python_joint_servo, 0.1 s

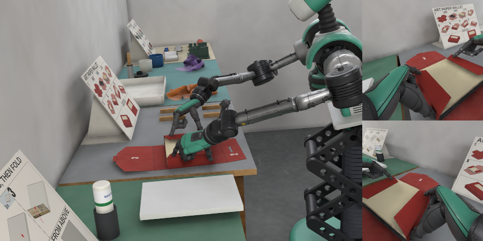R joints 76 7 -70 74 55 -42 42, 590 201 38, -10 52 -85, 87 45 17, 71, tips 13 -12 123, 16 104 124, 6 44 75, -10 40 66, -21 39 59. L joints 67 95 -72 103 125 -23 -6, 531 399 35, 18 -48 -86, -98 -8 -16, 72, tips 14 12 123, 16 -106 123, 6 -44 75, -10 -40 66, -21 -39 60. Torso joints 166. Base. Camera 236 1759 618, 22 -92 -31, -98 -20 -8
right.servo_j([1.329, 0.124, -1.214, 1.296, 0.968, -0.741, 0.739])
right.gripper.move(0.071)
right.move_thumb(0.013, -0.012, 0.123)
right.move_index(0.016, 0.104, 0.124)
right.move_middle(0.006, 0.044, 0.075)
right.move_ring(-0.010, 0.040, 0.066)
right.move_little(-0.021, 0.039, 0.059)
left.servo_j([1.166, 1.658, -1.254, 1.793, 2.179, -0.401, -0.107])
left.gripper.move(0.072)
left.move_thumb(0.014, 0.012, 0.123)
left.move_index(0.016, -0.106, 0.123)
left.move_middle(0.006, -0.044, 0.075)
left.move_ring(-0.010, -0.040, 0.066)
left.move_little(-0.021, -0.039, 0.060)
torso.move(0.166)
base.move(0.000, 0.000, 0.000)

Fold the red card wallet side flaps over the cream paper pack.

right.servo_j([1.316, 0.153, -1.240, 1.390, 0.845, -0.763, 0.906])
right.gripper.move(0.073)
right.move_thumb(0.016, -0.012, 0.123)
right.move_index(0.015, 0.108, 0.122)
right.move_little(-0.022, 0.038, 0.060)
left.servo_j([1.154, 1.705, -1.267, 1.874, 2.066, -0.339, 0.051])
left.move_thumb(0.016, 0.012, 0.123)
left.move_index(0.015, -0.105, 0.124)
